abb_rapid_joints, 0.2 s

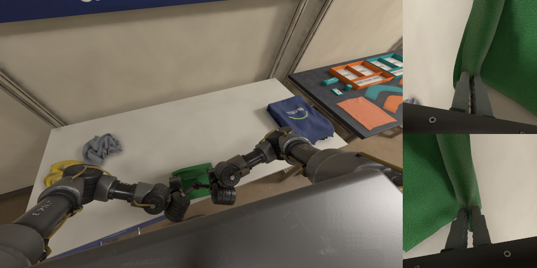R joints 46 23 -108 116 -52 -96 69, 371 -126 894, 69 1 -72, 72 0 69, 9. L joints 49 12 -119 110 -8 -97 37, 372 40 893, 69 -1 -72, -72 0 -69, 5. Torso joints 918. Base. Head -14 54. Camera 121 -18 1604, 56 -14 -81, -25 -97 0
T_ROB_R: MoveAbsJ [46.2,22.6,-108.3,116.2,-51.7,-95.8,68.5], vmax, fine, tool0;
T_ROB_R: g_MoveTo 8.5;
T_ROB_L: MoveAbsJ [49.3,11.6,-118.9,109.8,-8.4,-96.9,36.6], vmax, fine, tool0;
T_ROB_L: g_MoveTo 4.9;
Set_torso [918.4];
Set_base [0.0,0.0,0.0];
Set_head [-14.2,54.4];

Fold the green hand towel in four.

T_ROB_R: MoveAbsJ [45.4,20.3,-112.9,114.5,-52.0,-98.1,73.1], vmax, fine, tool0;
T_ROB_R: g_MoveTo 6.9;
T_ROB_L: MoveAbsJ [48.7,9.1,-123.4,108.3,-8.3,-98.2,41.2], vmax, fine, tool0;
T_ROB_L: g_MoveTo 5.2;
Set_base [0.1,0.0,0.0];
Set_head [-14.3,54.4];
